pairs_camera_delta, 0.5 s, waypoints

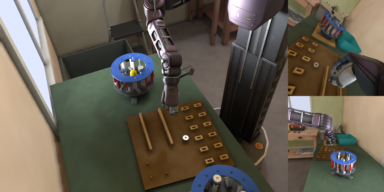R 120 59 1095, 8 68 73, -11 73 -67, 18, tips 13 22 104, 20 53 105, 5 52 105, -8 35 47, -18 35 42. Base. Camera 1853, -9 -68 -73

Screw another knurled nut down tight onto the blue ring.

position x=-58 y=-94 z=+54 rotation rx=-1.0 ry=-9.0 rz=-10.3 grip=-15 thumb thumb_x=+0 thumb_y=+14 thumb_z=-4 index index_x=-1 index_y=-6 index_z=-1 middle middle_x=+0 middle_y=-7 middle_z=-3 ring ring_x=+0 ring_y=+1 ring_z=+0 little little_x=+1 little_y=-1 little_z=+1 | base forward=+0 left=+0 turn_left=+0.0
